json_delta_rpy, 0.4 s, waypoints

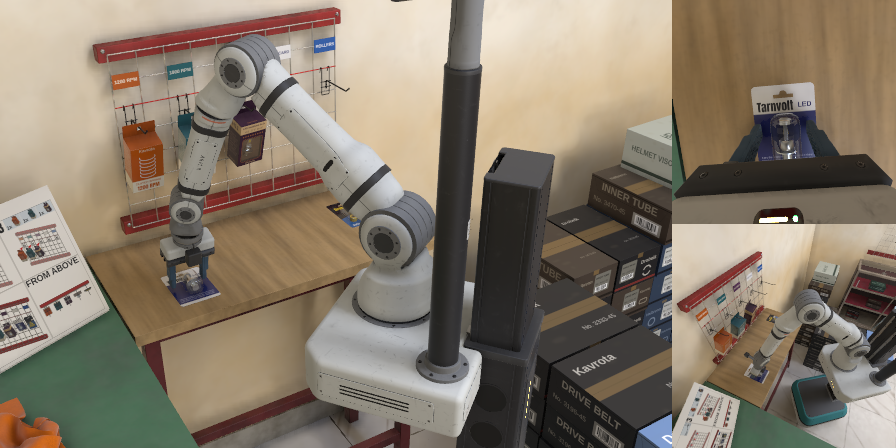R 590 -86 24, 20 -15 -97, -59 -81 1, 63. Camera -337 1201 1018, 35 -80 -48, -92 -39 -1

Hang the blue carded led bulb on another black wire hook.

{"arm": {"position": {"x": 0.0, "y": 0.0, "z": -0.2}, "rotation": {"roll": 0.0, "pitch": -0.1, "yaw": 0.0}, "grip": 0.27}}
